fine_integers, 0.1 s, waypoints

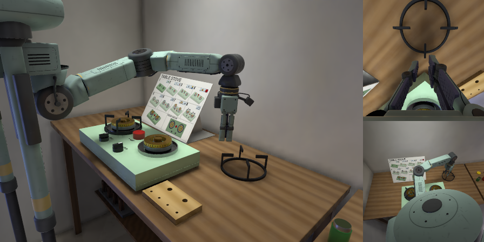R 625 -422 133, -1 0 -100, -82 -57 0, 22. Base. Camera -114 -788 445, 76 58 -31, 61 -79 3
62487,-42200,13332,27789,-14614,-101,2201,0,0,0

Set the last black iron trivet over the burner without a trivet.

63160,-43929,10092,27757,-14601,85,2201,8,41,0
